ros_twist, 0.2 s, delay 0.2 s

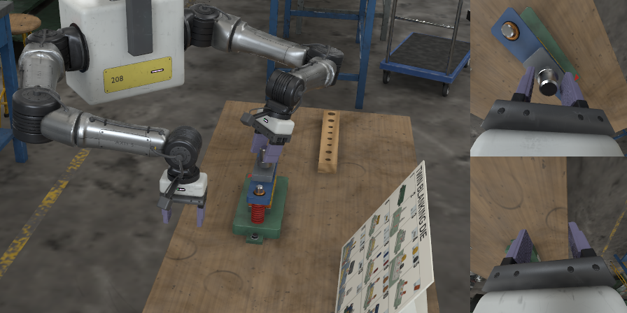R 614 -154 129, 0 0 -100, -66 -75 0, 64. L 519 129 165, -2 -28 -96, -100 3 1, 46. Base. Camera 1745 -788 1003, -72 49 -49, 55 84 3

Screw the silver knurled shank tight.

right_twist: {linear: {x: 0.000, y: 0.000, z: 0.000}, angular: {x: 0.00, y: 0.00, z: 0.00}}
right_gripper: {position: 0.064}
left_twist: {linear: {x: 0.000, y: -0.001, z: 0.000}, angular: {x: 0.12, y: -0.02, z: 0.06}}
left_gripper: {position: 0.046}
cmd_vel: {linear: {x: 0.000, y: 0.000}, angular: {z: 0.00}}
